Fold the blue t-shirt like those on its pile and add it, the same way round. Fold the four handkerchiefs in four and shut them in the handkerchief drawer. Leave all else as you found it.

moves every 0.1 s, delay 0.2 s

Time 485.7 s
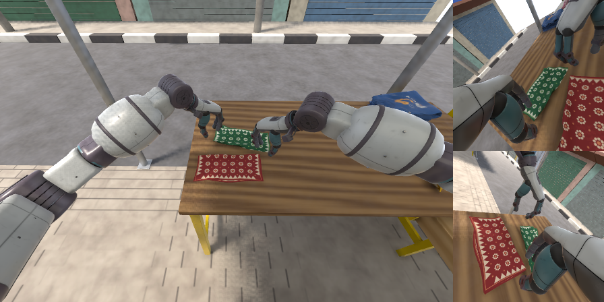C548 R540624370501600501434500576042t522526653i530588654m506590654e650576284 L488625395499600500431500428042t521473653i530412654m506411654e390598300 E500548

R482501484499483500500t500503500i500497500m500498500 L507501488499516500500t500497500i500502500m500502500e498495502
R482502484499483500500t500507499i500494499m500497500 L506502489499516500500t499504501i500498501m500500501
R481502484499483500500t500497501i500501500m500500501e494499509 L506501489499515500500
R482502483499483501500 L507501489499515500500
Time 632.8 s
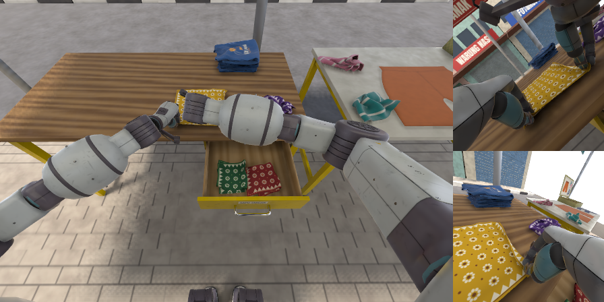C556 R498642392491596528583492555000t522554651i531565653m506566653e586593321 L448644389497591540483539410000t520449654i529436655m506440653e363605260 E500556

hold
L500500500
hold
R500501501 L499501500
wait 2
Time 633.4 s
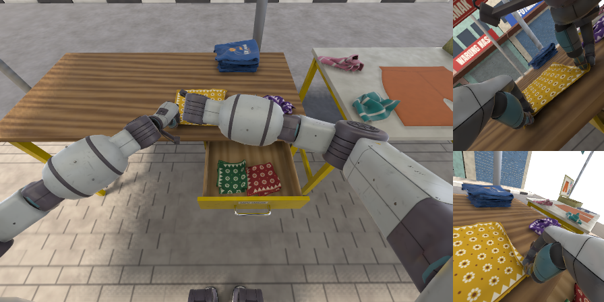C556 R498642392491596527583492555000t522554651i531565653m506566653e586593321 L448644389497591540483539410000t520449654i529436655m506440653e363605260 E500556

hold
R502499498 L501498498
R503498497t502515494i498489495m500496498 L502496497t504474490i500519492m501506497
R504498497t501503499i499498499m500502500 L501496496t502487495i500508496m500499499
R505499497t500494502i499504501m500504501 L500498495t501496499i499502499m500497501
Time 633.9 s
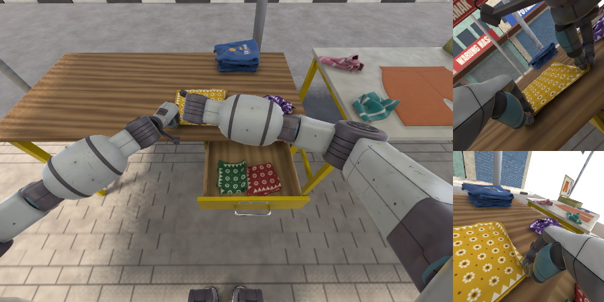C556 R498642391491596527583492555000t522554651i531565653m506566653e586593321 L448644389497591540483539410000t520449654i529436655m506440653e363605260 E500556

R506500496t500488502i500508501m500508501e508497499 L499499495t499502499i498496499m500493500
R508500495t500490503i500506501m500504501 L499498495t500500499i499500499m500496501
R508500494t500491501i500506500m500505500 L500497495t501503499i499497498m500494500
R509501493500500500500t500497500i500502500m500502500 L500498495500500499500t501507500i499494499m500493501
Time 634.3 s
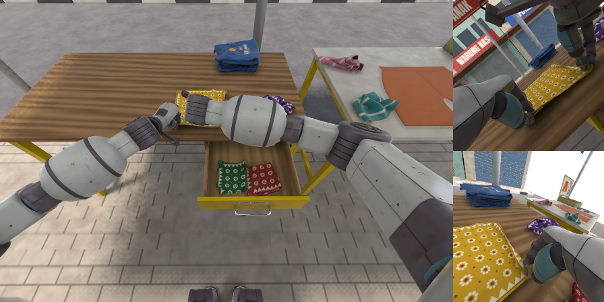C556 R500642390491596528583492555000t521549652i530569654m506570654e589593320 L448643387497591540483539410000t520450654i530433656m506436654e363605259 E500556

R510498493t500496500i500504500m500504500 L500498496t501512499i499489498m500491500e495495499
R511496493t500499500i500501500m500501500 L499496496t501512500i500488500m500490500e495494500
R511493492t500496500i500504500m500504500 L499492496t500511500i500489501m500490500
R510489493t500499500i500501500m500501500 L500489495t500508501i501492502m500491500
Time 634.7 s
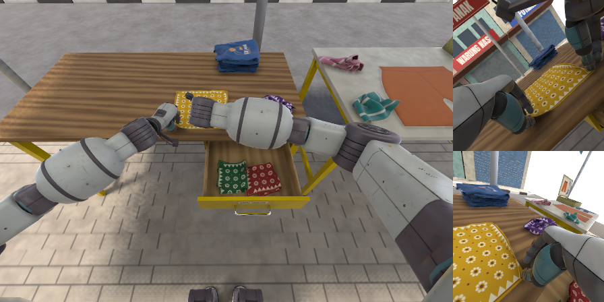C556 R504642387491596528583492555013t521541653i530574654m506575654e593593319 L448642385498591541484540410009t521457653i529428653m506428655e361604258 E500556

R507485495t500496500i500505500m500505500 L500486495
R504482497t500494500i500506500m500506500e506491503 L500486495
R504481498e505489503 L500485495
R504483499e504491503 L499487496
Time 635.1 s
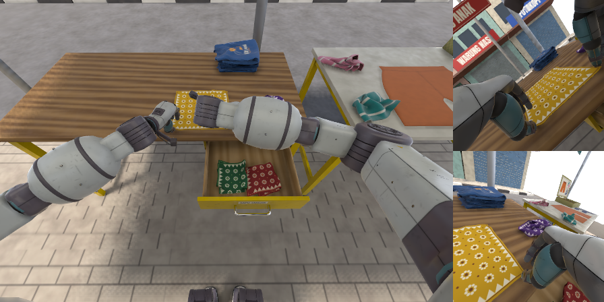C556 R508637385491596528583492555019t521538653i530577654m506578654e597592318 L448638383498591541484540410031t521468653i530416655m506417654e359602258 E500556

R502490499 L499491498
R500497499
hold
hold
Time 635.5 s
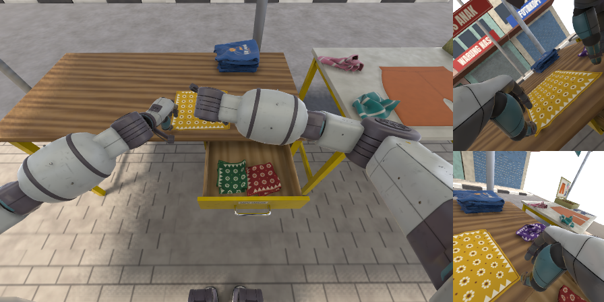C556 R509631384491596528583492555030t521533653i530583654m506583654e599588319 L447633381498591541484540410033t521469653i530416655m506416654e358599258 E500556

R500498508498493499500t500498500i500502500m500501500 L500498508497500500500
R499495516496486498500m500502500 L499495515494499500500t500501500m500499500
R499493521496483498500 L499493519493498500500
R499495520496483498500e511482504 L498495519493498500500
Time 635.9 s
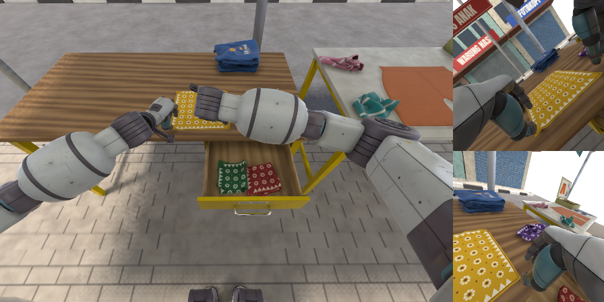C556 R509630385491596527581492558030t521532653i530583654m506583654e600588319 L447633382498592539484538409033t521469653i530416655m506416654e358599259 E500556

R499494520495483498500e510481504 L498494519493498500500
R498492520495483498500e509482504 L498493518493498499500
R497492520496483499500e508484503 L498493518493498499500
R498495520496483498500 L498495519493498500500
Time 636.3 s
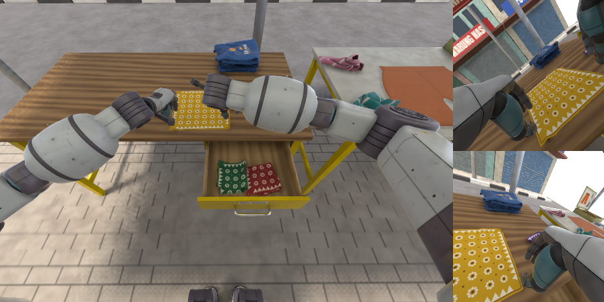C556 R508628393490598517565493576034t521531653i530585654m506585654e603580321 L447630390497595530486529405034t521469653i530415655m506415654e361598268 E500556

R497499519497484498500 L499499519494497500500
R496506518498484498500 L499505518494497499500
R494509518498484497500 L499508518494497499500
R493509518499485497500 L499507518495497499500
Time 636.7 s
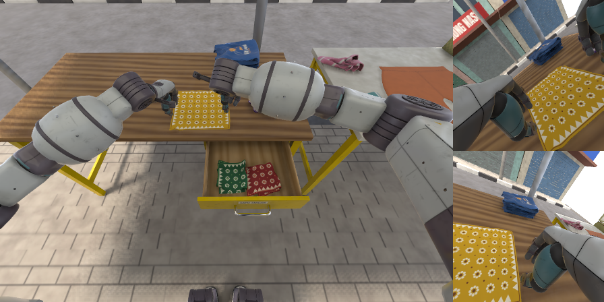C556 R507626400490599509545496589034t521531653i530585654m506585654e605574323 L446629397497598520489519402034t521469653i530415655m506415654e366596277 E500556

R493509518499485497500e496493504 L500508518495497499500
R494509518499485497500 L499508518495497499500
R493507518499485498500 L499507518495497499500
R493509517498485498500 L499509517494497499500e512498517
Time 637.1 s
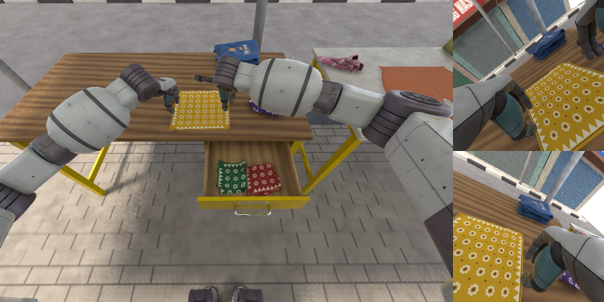C556 R505630407494600504524497597034t521531653i530585654m506585654e603572324 L446632404498599511494511401034t521469653i530415655m506415654e372597284 E500556

R493509517498484497500 L500508518494497499500e513497518
R494510517499485497500 L499509517495497499500
R494515514500491499500 L500515514497498499500
R495520509500497500500 L499520509
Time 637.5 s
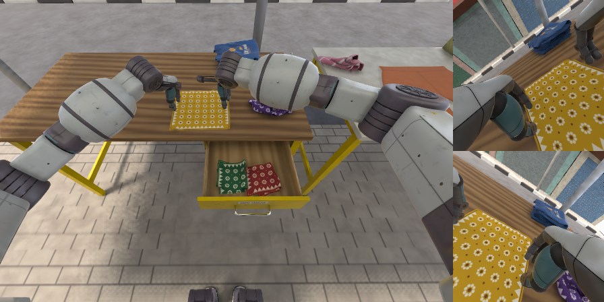C556 R502633415499600500502500600034t521531653i530585654m506585654e600570326 L445635411499600502498502400034t521469653i530415655m506415654e377596291 E500556

R498516504e494505500 L500514504
L499504501
R500499500
hold
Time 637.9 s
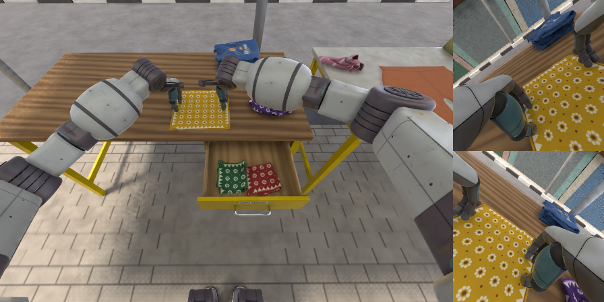C556 R500640419500600499494501600034t521531653i530585654m506585654e596572327 L445642415500600499500499400034t521469653i530415655m506415654e381598293 E500556

L500501500
hold
hold
R499500501 L500500501
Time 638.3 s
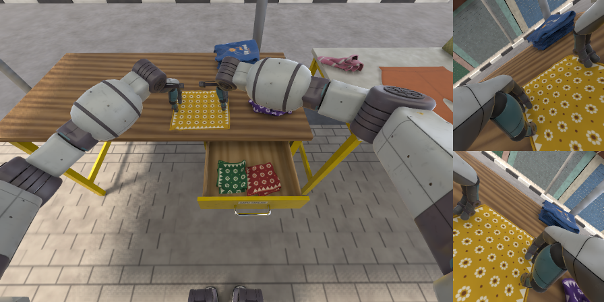C556 R500640419500600500494500600034t521531653i530585654m506585654e596572327 L445642416500600500500500400034t521469653i530415655m506415654e381598293 E500556

hold
hold
hold
R501503499 L500503501
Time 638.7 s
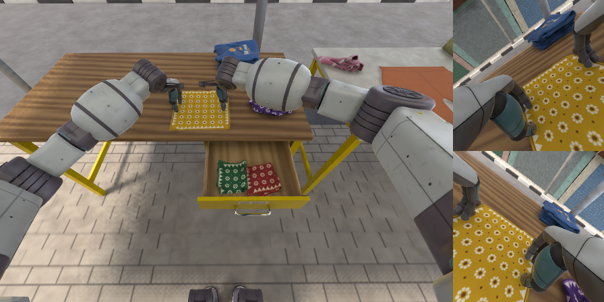C556 R500640419500600500494500600034t521531653i530585654m506585654e596572327 L445642416500600500500500400034t521469653i530415655m506415654e381598293 E500556

R501506499 L501506502
R500508499 L501507503
R500507500 L501506503
L500504502
hold
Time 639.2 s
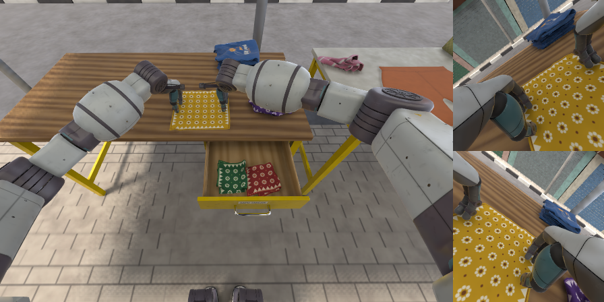C556 R500642419500600500494500600034t521531653i530585654m506585654e596573327 L446644416500600500500500400034t521469653i530415655m506415654e382599294 E500556

hold
hold
hold
hold
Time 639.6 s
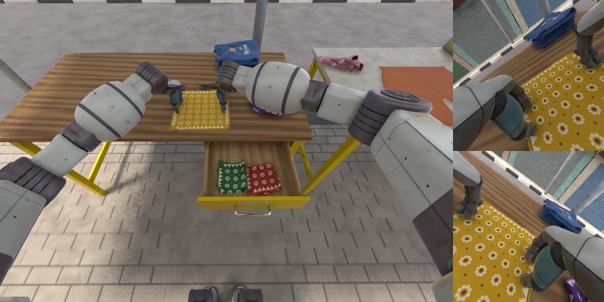C556 R500643419500600500494500600034t521531653i530585654m506585654e596574327 L446645417500600500500500400034t521469653i530415655m506415654e382599294 E500556

hold
L500499499
hold
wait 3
R500502500 L501501500
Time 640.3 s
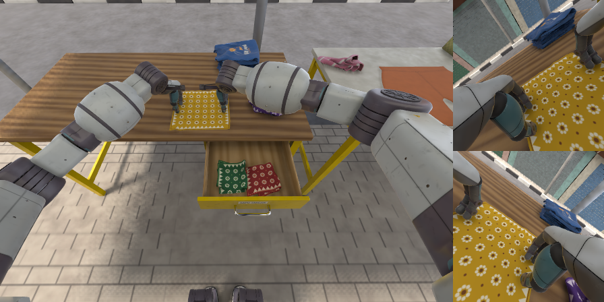C556 R500643419500600500494500600034t521531653i530585654m506585654e596574327 L446645417500600500500500400034t521469653i530415655m506415654e382599294 E500556

R500503500 L501503500
R500504500 L500504500
R500503500 L500504500
R500504499 L500503500
L500504500
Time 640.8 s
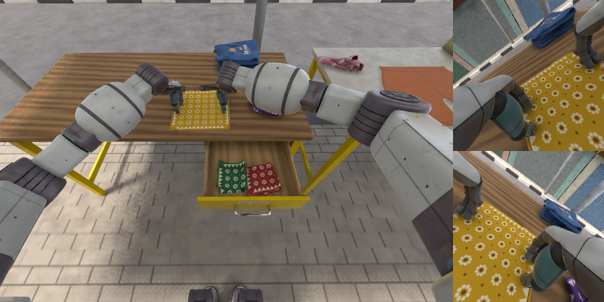C556 R500644419500600500494500600033t521531653i530585654m506585654e596574327 L446646417500600500500500400034t521469653i530415655m506415654e383600293 E500556

R500504500
Li500499500
R500505500
Rt501499500
Ri499501501m499501501 Li500499499
R500504500
hold
Li500500501
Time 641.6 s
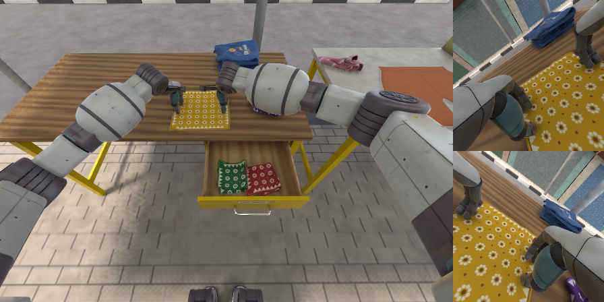C555 R500644419500600501494499600034t521531653i530585654m506585654e596575327 L446646417500600500500500400034t521469653i530415655m506415654e383600294 E500556

hold
Rm501501500
Ri501502500 Li500501500
R501505500500500500500 Lt500501500
R501505500501500500500 L500505501
Rt499500500
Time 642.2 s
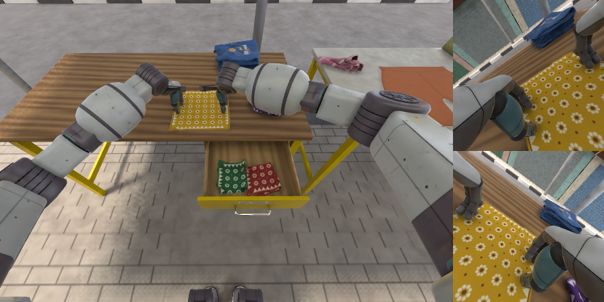C555 R500644419500600501494499600034t522530653i530585655m506585654e596575327 L446646417500600500500500400034t521469653i530415655m506415654e383600294 E500556

hold
Rt499500500 L499504500
hold
Lt501501500i499500499
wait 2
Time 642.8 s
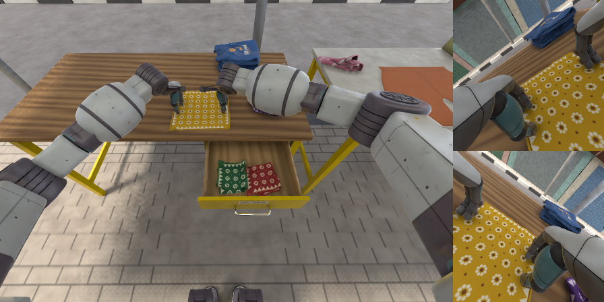C555 R500644419500600502494498600035t522531653i530586655m506585654e596575327 L446646417500600500500500400034t521469653i530415654m506415654e383600294 E500556

Lt500501500
Rt499501500i500498500m500499500 Lt500500501m500501500
R500505500t500502500 Lt500499500i501499500
Rt500507499i500495499m500498499 L500505500t500494499i501502500m500502499
R501505500501500500500t501515497i500490498m500495499 L500505500501499500500t501486497i500508499m500505499
R501505500t502522494i499486496m500493498 Lt502479494i500513497m500507498
R501505500t502522494i499486496m500492498 Lt502477493i500514496m500508498
R500504500501500500500t501516495i500490497m500493498 L500503500501500500500t502484495i500511497m500507498
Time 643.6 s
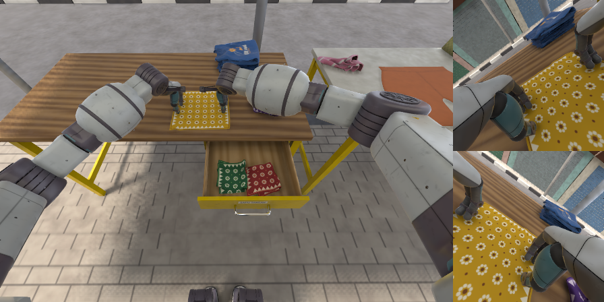C555 R500644419500600502494498600026t522535652i530581654m506583654e596575327 L446646417500600500500500400027t521465652i530417654m506417654e383600294 E500556

R500504499 L500503499
R500504498t501507498i500494499m500496500 L500503499501500500500t500493499i500506499m500504500
R500504499500500500500i500493498m500497500 Lt500493498i500507498m500503500
R500505499501500500500t501508498i500492498m500496500 L500504500501500500500t500492498i500509498m500504500
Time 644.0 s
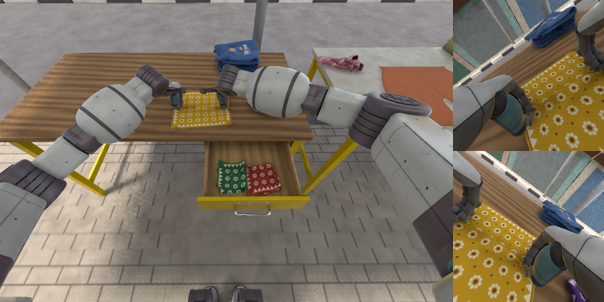C556 R500645419500600504494496600000t523553648i530570651m506574651e597576326 L446647417500600501501501400000t523447648i530428651m506426651e382601293 E500556

Ri500491498 L500505500m500504500
Rt501510497m500497500 Lt501491497i499510498
R500506499500500500500i499490497m500496500 L500506499500500500500t501489496i499510497m500503499
Rt501512496i499489496m500496499 Lt501488496i499511497m500503500
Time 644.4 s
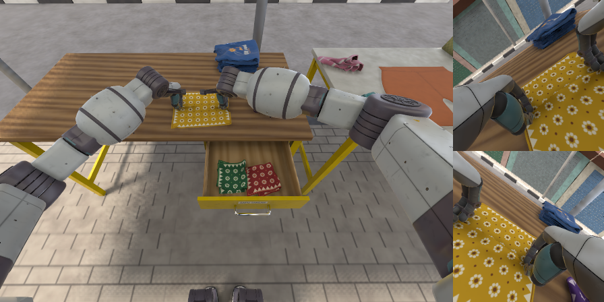C555 R500645419499600505494495600000t523553649i530570652m506571652e597576326 L446647417500600503501503400000t523446649i530429652m506430652e382601292 E500556

Rt501513495i499488496m500496499 L500506499500500501500t501487495i500512496m501504499
R501506499500500499500t501514495i500487496m500496499 Lt502486495
L499506499500500500500t502485494i500514495m500504498
R501506500500500500500t501515494i500486495m500496499 Lm500504499
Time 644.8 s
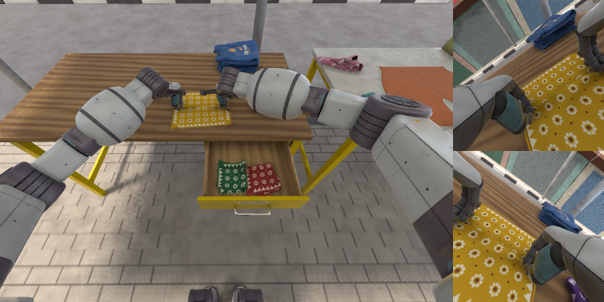C555 R500645419499600506494494600000t523554649i529570653m506569652e597576326 L446647417500600505501505400000t522446649i529429653m506432652e382601292 E500556

R501506500i499486495m500496499
Rt502515494
R501505500 L500505500t502484494
Rt502516493i499486494m501496498 Lm500504498
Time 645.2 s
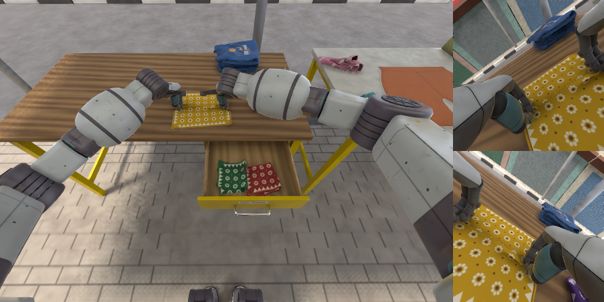C555 R500645419499600507494493600000t523554650i530569653m506567652e598576326 L446647417500600505501505400000t523446650i530429653m506433652e381602291 E500556

Ri500485494
Ri500485494 Li500515494
hold
Lt502484493
hold
Li499515495
hold
Lm500505498
R500501501498501499500 L500502500498500501500t502483493i499515494
R500497501496501499500 L500498500497501501500
R499494501495500499500t502516494 L500494501496501500500
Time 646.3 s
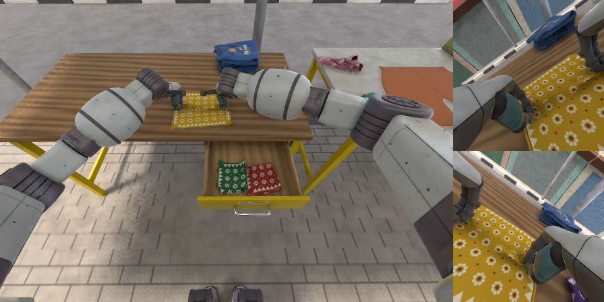C555 R500645419499600507494493600000t522554650i530568653m506566652e598576325 L446647416500600505501505400000t523446650i530430654m506434652e381602291 E500556

R499490501496500499500t503513495 L501490501496500500500i499516494
R499485500497500500500 L501484501
R500481500t503514494m500497499 L501480500499500500500m501505498
R501479500t501489504i499503501m499505503 L500479500t502482492
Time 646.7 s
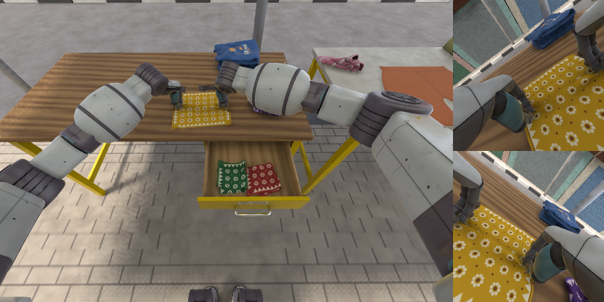C556 R500642418500600501494499600000t521557649i530566653m506565651e597574326 L446644416500600500500500400000t522446650i530430654m506434652e382600293 E500556

R500486500t501493504i499499501m499501503 L500486500
Rm500500502
Rt501499502i500496500m500497501
Rt501504499i500496499m500498499
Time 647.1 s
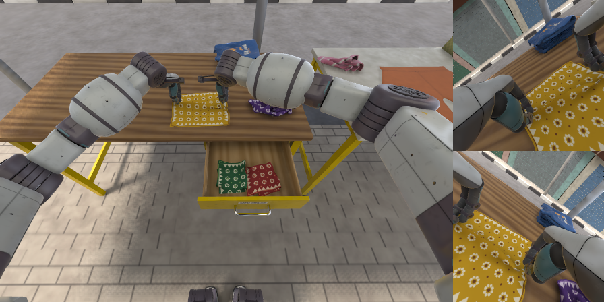C556 R500634418500600500494500600000t521552651i530569654m506567654e597571327 L446636416500600500500500400000t522446650i529430654m506435652e382597295 E500556

R500500500t502515495i500490496m500495498
Rt502518493i499488495m500495497
R499501500t501508496i499495497m500501499 L500500500
R498502501500499500500t501494500i500507500m500508500
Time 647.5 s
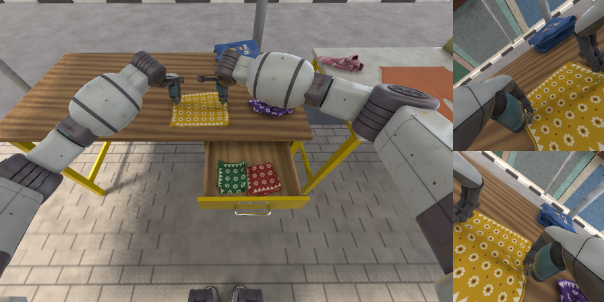C556 R500634418500600500494500600000t521552652i530566654m506564653e597571327 L446636416500600500500500400000t522446650i529430654m506435652e382597295 E500556

R498502501501498500500t500484501i501510500m500511501
R498502502i501512501m500513502
R498502501t500489501
R497503501500499500500t500498501i500502501m500503501
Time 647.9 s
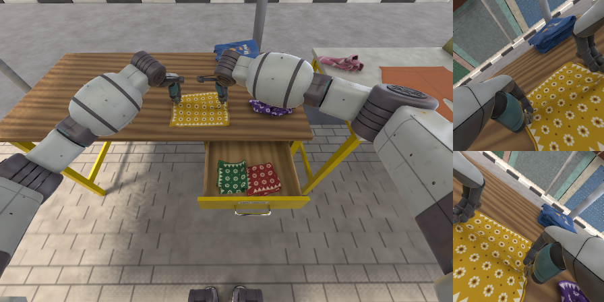C556 R499635419500600500493500600002t521548652i530571654m506569653e597571327 L446636416500600500500500400000t522446650i529430654m506435652e382597295 E500556

R497504501t501498500i499502500m500503500
R497505502t500495500i499505500m500506500
R497506502t500493500i500507500m500508500
R498506502
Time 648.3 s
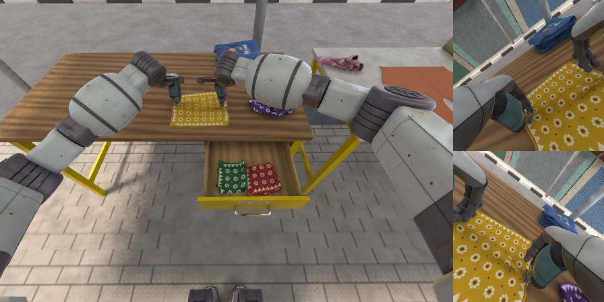C556 R498636419500600501492499600019t521538653i530578655m506577655e596572327 L446636416500600500500500400000t522446650i529430654m506435652e382597295 E500556

R498506502i500503500
R498505502
R499507501
R500509500
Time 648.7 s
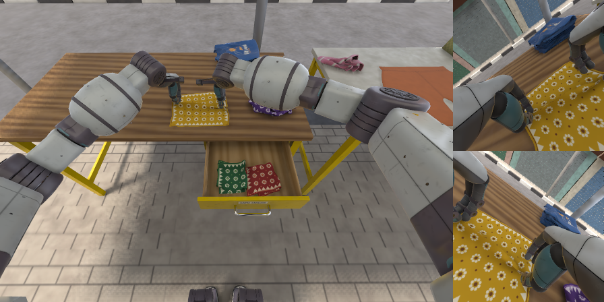C556 R497638420500600501492499600033t521532653i530585655m506585655e594573328 L446636416500600500500500400000t522446650i529430654m506435652e382597295 E500556

R500510500
R500509500
R500506500
hold
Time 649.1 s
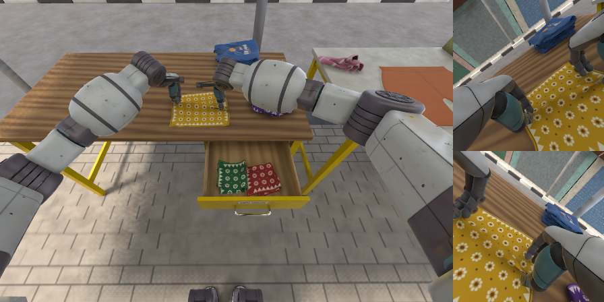C556 R497641420500600501492499600034t521531653i530585655m506585655e593575327 L446636416500600500500500400000t522446650i529430654m506435652e382597295 E500556

hold
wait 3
R500500499
hold
hold
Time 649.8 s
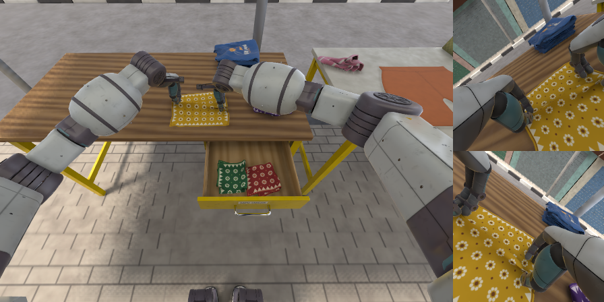C556 R497643420500600501492499600034t521531653i530585655m506585655e593576327 L446636416500600500500500400000t522446650i529430654m506435652e382597295 E500556

hold
R500501500
R500502500
R500503500
R500504500
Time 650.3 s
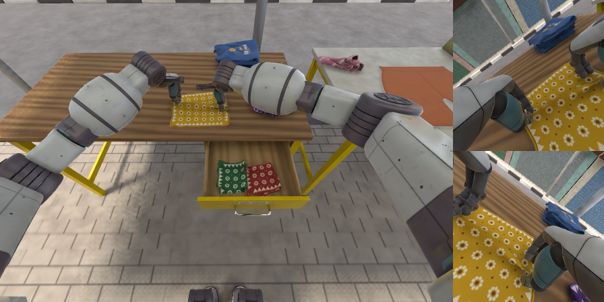C556 R497643420500600501492499600034t521531653i530585655m506585655e593576327 L446636416500600500500500400000t522446650i529430654m506435652e382597295 E500556

R500504500
R500504500
hold
Rt501499500
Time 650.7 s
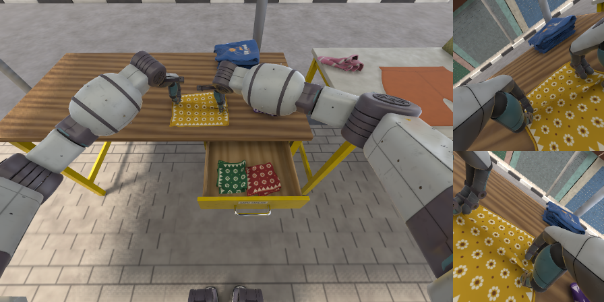C556 R497644420500600501492499600033t521531653i530585655m506585654e593577327 L446636416500600500500500400000t522446650i529430654m506435652e382597295 E500556

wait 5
R500504500500500500500t501501500i500498500m500498500
Rt501503500m500499500
R500504499501500500500t501508499i500494499m500498500
Rt502516497i500490498m500496499
Rt503523494i500486496m500493498
R501504501501500500500t503521494i500487496m500492498
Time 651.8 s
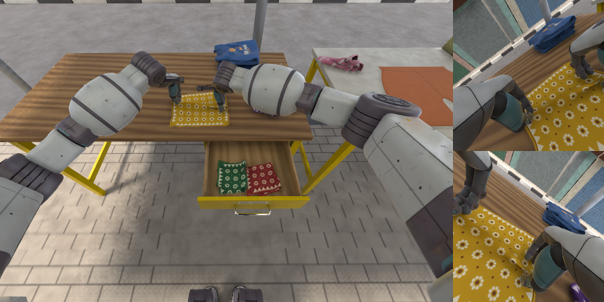C555 R497644420500600502491498600031t521532653i530583655m506584654e593577327 L446636416500600500500500400000t522446650i529430654m506435652e382597295 E500556

R501503500t501514495i500490497m500493498
R501503499501500500500t500507498
Rt500508498m500497500
R500503499501500500500i500493498m501497500
